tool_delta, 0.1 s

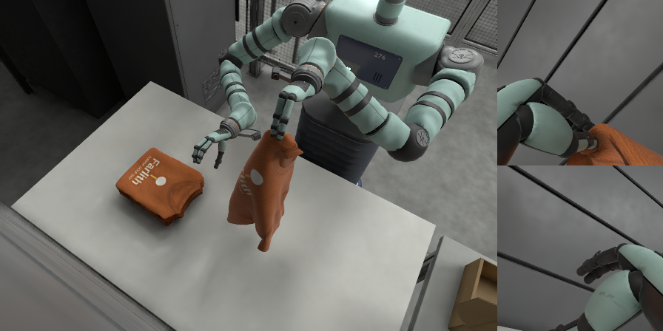R -105 830 530, -33 52 -79, -59 -77 -26, 68, tips 13 -1 104, 18 79 105, 3 79 106. L 62 502 390, -33 57 -75, 24 82 52, 0, tips 12 -30 105, 18 -42 105, 3 -44 107. Base. Camera 1028, 2 85 53, 100 -2 0

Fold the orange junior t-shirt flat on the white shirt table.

R502498500500502508501t500500500i500499500m500500500 L500498501500499499500t507459474i497527483m502516490 B500500500
